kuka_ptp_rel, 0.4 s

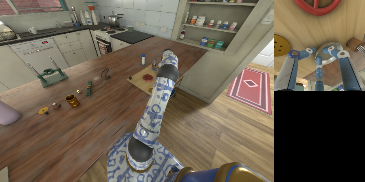R joints 76 45 18 61 -10 54 -5, 347 -611 31, 23 -31 -92, 52 -76 38, 23, tips 0 -19 146, 17 10 146, -17 10 146. Torso joints 420. Base. Head -46 46. Camera -4 93 556, 48 -50 -72, -72 -69 0

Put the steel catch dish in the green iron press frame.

PTP_REL {A1 0.00, A2 -0.04, A3 -0.01, A4 0.05, A5 0.01, A6 -0.02, A7 0.00}
GRIP(12.3)
SET_thumb({thumb_x 0.0, thumb_y 6.7, thumb_z -0.7})
SET_index({index_x -5.5, index_y -3.1, index_z -0.8})
SET_middle({middle_x 5.8, middle_y -3.3, middle_z -0.7})
